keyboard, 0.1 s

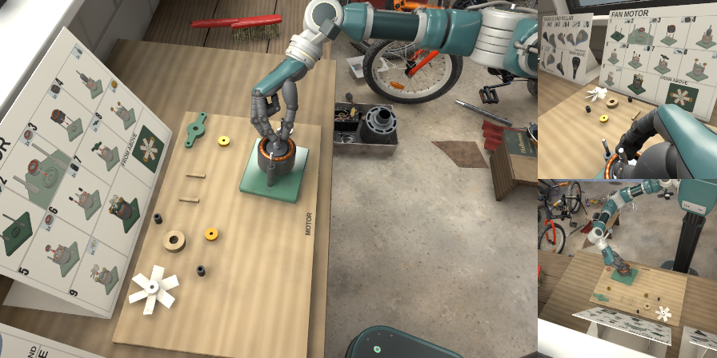R 32 587 503, 12 73 -67, -98 -1 -19, 7, tips 15 35 125, 23 57 126, 7 58 125, -10 43 56, -22 42 51. Camera 721, 2 83 56, 100 -3 0

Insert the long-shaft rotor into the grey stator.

> z12 thumb 0 -3 0 index 0 4 0 middle 0 4 0 ring 0 -1 2
